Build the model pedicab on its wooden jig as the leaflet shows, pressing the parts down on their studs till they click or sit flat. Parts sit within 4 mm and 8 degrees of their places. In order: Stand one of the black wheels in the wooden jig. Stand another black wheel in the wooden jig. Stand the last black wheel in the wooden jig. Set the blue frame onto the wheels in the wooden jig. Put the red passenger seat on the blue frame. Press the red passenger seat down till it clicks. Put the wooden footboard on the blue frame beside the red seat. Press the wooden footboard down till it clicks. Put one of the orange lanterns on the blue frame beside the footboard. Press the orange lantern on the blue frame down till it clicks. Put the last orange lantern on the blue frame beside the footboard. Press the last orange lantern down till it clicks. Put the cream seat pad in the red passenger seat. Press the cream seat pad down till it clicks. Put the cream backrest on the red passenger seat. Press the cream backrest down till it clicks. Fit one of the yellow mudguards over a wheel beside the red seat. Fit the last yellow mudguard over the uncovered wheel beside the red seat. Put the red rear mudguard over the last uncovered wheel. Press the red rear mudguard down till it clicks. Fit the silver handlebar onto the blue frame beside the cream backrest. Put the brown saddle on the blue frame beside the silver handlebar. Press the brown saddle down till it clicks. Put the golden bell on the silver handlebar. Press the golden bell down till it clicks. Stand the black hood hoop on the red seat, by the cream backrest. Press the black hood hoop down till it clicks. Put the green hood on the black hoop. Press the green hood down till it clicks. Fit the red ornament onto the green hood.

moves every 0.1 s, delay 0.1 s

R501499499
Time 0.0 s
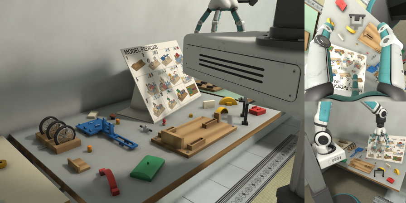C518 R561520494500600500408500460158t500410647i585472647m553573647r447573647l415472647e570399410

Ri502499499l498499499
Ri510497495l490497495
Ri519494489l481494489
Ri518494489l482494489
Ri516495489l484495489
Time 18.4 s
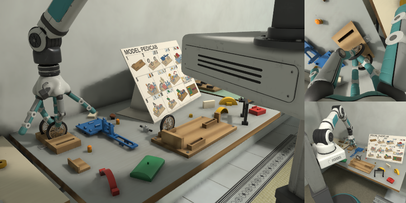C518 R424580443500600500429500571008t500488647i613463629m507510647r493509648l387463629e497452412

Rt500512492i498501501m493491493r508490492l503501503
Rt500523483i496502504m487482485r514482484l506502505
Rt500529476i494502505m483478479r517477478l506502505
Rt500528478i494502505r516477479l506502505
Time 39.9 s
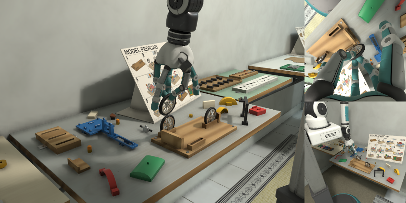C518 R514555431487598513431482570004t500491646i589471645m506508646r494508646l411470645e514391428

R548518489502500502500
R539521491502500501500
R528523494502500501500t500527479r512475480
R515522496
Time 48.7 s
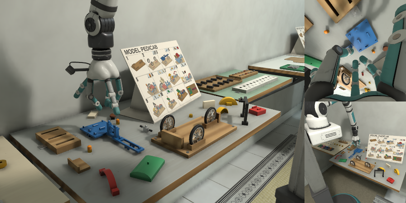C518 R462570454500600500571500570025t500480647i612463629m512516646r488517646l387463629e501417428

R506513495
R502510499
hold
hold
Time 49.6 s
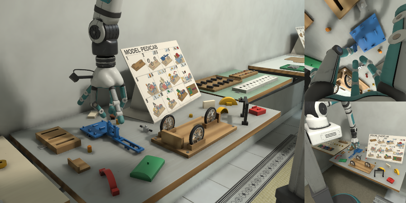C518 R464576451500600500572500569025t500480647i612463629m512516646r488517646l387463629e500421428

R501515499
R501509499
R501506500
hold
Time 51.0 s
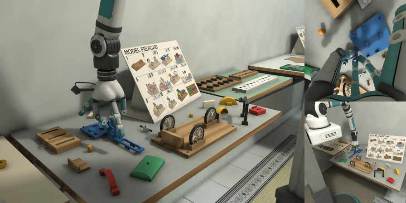C518 R464585451500600500572500569013t500486647i612463629m508512647r491512647l387463629e499429428

Rt500505497m497496497r503497498
Rt500515490i496502504m492488491r508490492l503501503
Rt500524483i494502505m487482486r512484486l506502505
Rt500526481i494502505m486480484r513482484l506502505
Rt500525482i494502505m487481485r512482485l506502505
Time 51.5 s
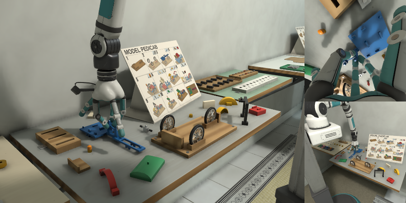C518 R464585451500600500572500569009t500488646i610464632m507510646r493511646l390464631e499429428

Ri494502505r511482486l506502505
Ri494502504l506502505
Ri494502504l506502504
R502497499i494502504l506502504
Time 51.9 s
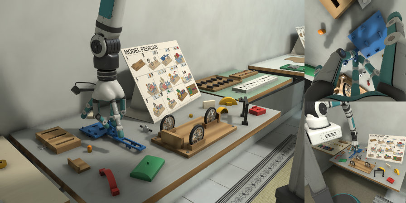C518 R464585451500600500572500569008t500489646i603467638m507510646r494510646l397466637e499429428

R502485499500497500500i493502504
R504472498500492500500i493502504l505502503
R512464492500484500500i494502503m488481485
R522463485500477500500i494502503
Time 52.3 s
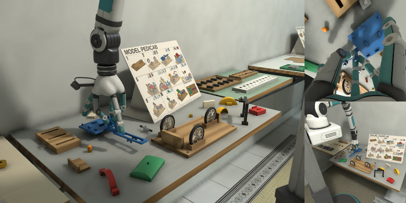C518 R465579451500600500568500573008t500489646i595469642m507510646r494510646l403468641e500423428

R530467478500474500500l503501502
R537474473500473500500
R540481471500472500500
R541486470500472500500
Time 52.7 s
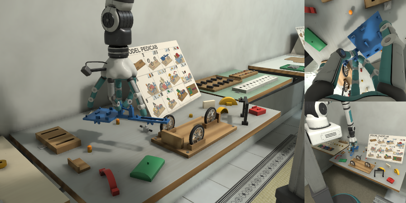C518 R477566442499600500537500593008t500489646i589471645m507510646r494510646l407470644e503406425

R543489469500472500500r510481486l500500499
R543490469500472499500
R543490469500472499500
R543490469500472500500l503501501
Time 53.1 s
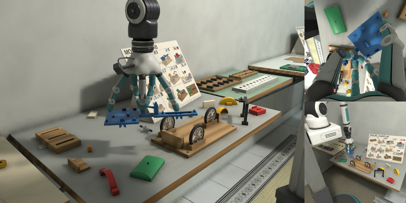C518 R495561429499600501495499600008t500489646i589471645m507510646r493510646l408470644e506397422

R543490470500472500500
R541490471500473500500
R536492474500476500500
R530493478500480501500
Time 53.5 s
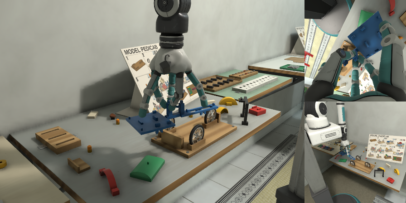C518 R513557416499600500454499589008t500489646i589471645m507510646r493510646l410471645e507392419

R524494483499485500500
R519495487499489500500m489481486r510481486
R511497493500494500500
hold
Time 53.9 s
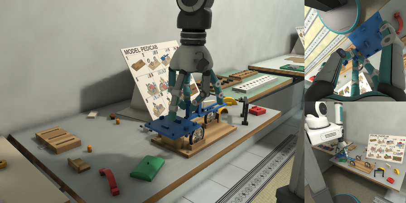C518 R523554408498600500434499575008t500489646i589471645m507510646r493510646l411471645e507392418

hold
hold
B503498500
B510493500
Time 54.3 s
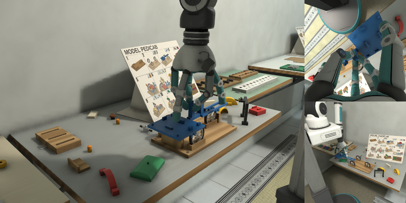C518 R524554407498600500433499574008t500488646i589471645m507510646r493510646l411471645e507392418

B521485500
B532478500
B540472500
B544469500
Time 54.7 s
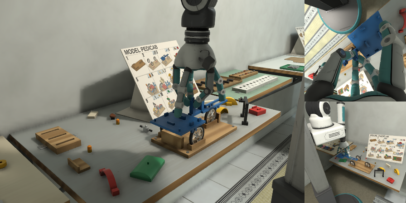C518 R526554416498600500433499574008t500488646i589471645m507510646r493510646l411471645e509392428

B545469500
B542471500
B536475500
B527481500
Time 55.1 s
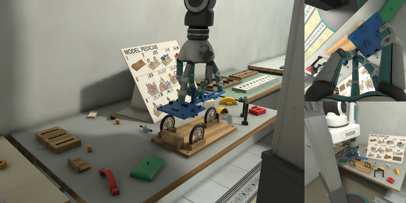C518 R531554440498600500433499574008t500488646i589471645m507510646r493510646l411471645e513392451

Rm490480486r509480486 B517488500
R501499497
hold
hold
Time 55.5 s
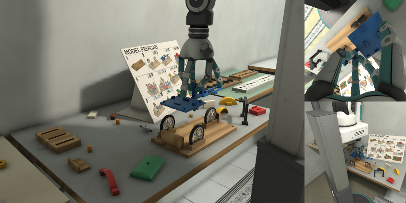C518 R533554450498600500433499574008t500488646i589471645m507510646r493510646l411471645e515392460

hold
hold
hold
hold
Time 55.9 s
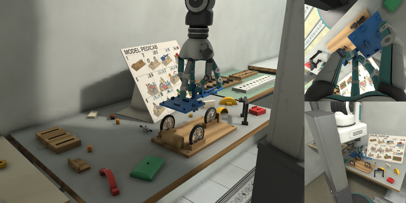C518 R532554449499600500433499574008t500488646i589471645m507510646r493510646l411471645e515392460

hold
R501501499
R501508499
R500516500
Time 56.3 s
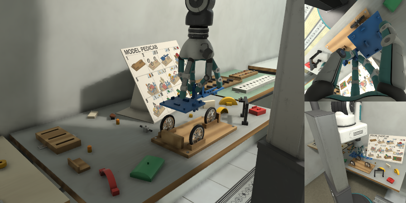C518 R532555449499600500433499574008t500488646i589471645m507510646r493510646l411471645e515392460

R500519500
R501517500
R502509500
R502502500
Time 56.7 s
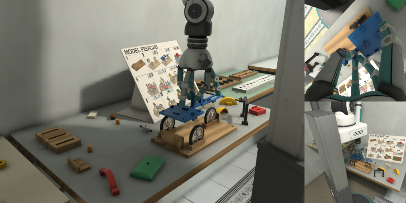C518 R532562449499600500433499574008t500488646i589471645m507510646r493510646l411471645e511401462

hold
hold
R501508500498500502500
R501516500496500503500
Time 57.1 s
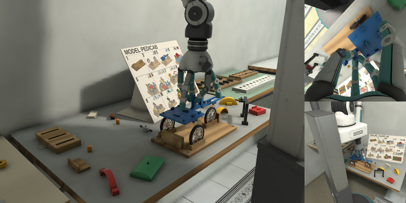C518 R532563450499600500433499574008t500488646i589471645m507510646r493510646l411471645e511402463

R502517500496500502500
R501514500
R501510500
R501506499
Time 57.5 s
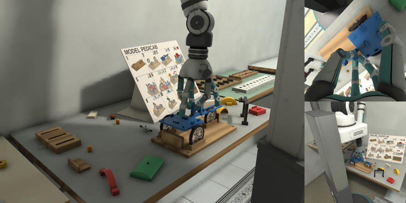C518 R532570450496600495433501574008t500488646i589471645m507510646r493510646l411471645e511410468

hold
hold
hold
R501501500
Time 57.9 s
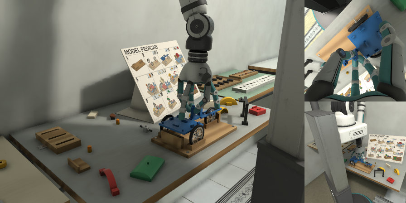C518 R532572450496600495433501574008t500488646i589471645m507510646r493510646l411471645e510412469

R501503500
R502504500500500499500
R501504500
hold
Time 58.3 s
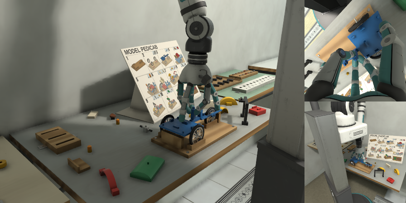C518 R532574450497600495433501574008t500488646i589471645m507510646r493510646l411471645e510413469

hold
hold
R502502499
R502504500
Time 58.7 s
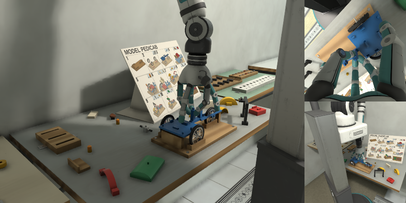C518 R532574450497600495433501574008t500488646i589471645m507510646r493510646l411471645e510414469

R501503500t501525482m490480485r508480485
hold
hold
hold
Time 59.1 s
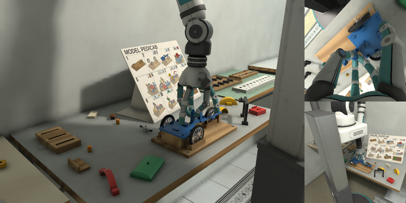C518 R532575450497600495433501574008t500488646i589471645m507510646r493510645l411471645e510416469

Rt500513492m495489494r504489494
Rt500501500m500499500r501500500
Rt500499500m500501500r500501500
Rm500501500
Rt500500499m500500499r499500499
Rt500500499m501500499r499500499
Rt500497499m503503499r497503499
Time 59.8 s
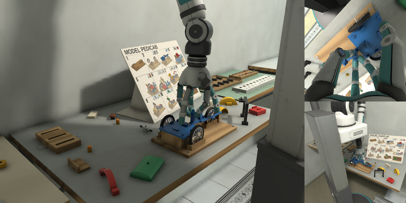C518 R532575450497600495433501574012t500486647i589471645m508512646r492512646l411471645e510415469

Rt500497499
Rr499502500
Rt500498500i511497494r499501501l490497494
Rt500499501i516495491m501501501l484495491
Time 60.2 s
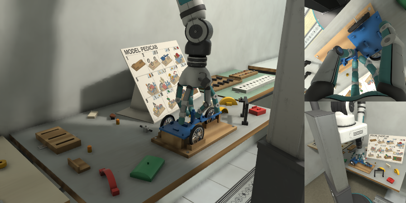C518 R532575450497600495433501574019t500483646i589471645m510514646r490514645l410471645e510416469

R501496499t500499501i518494489r500501501
R501495499i512496491l489496492
Ri507498494l491497493
Rl493498494
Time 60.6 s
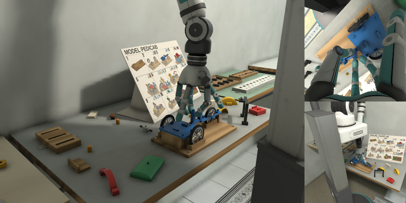C518 R532574450497600495433501574021t500482647i607465634m511515646r489515646l394466635e510414469

R502499500i507498493l495498496
hold
R502496499t500496500m502503500r497503500l497499497
R501489499t500493500i504499496m504506500r495506500l498499498
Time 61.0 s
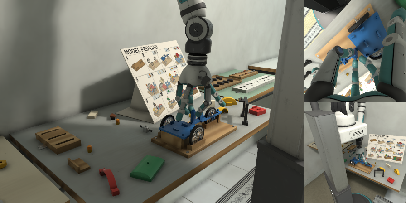C518 R532574450497600495433501574021t500481647i609465633m511515646r489515646l389464631e510414469

R501482500t500490500i504499496m506508500r494508500
R501477500t500489500m507509500r493509500
R508474505500497500500t500489500m507510500r493510500l499500499
R520473514501491500500t500489500m507510500r493510500
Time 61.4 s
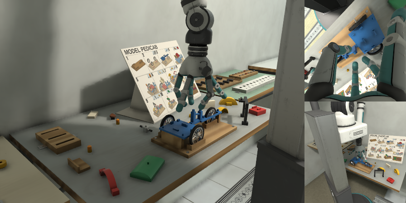C518 R532566450497600495432501574043t500470647i609465633m517524646r483524646l388463629e512407468

R531479523501486501500t500489500m507510500r493510500
R538490528501485501500t500492500
R540499531501485500500
R541503531502484499500
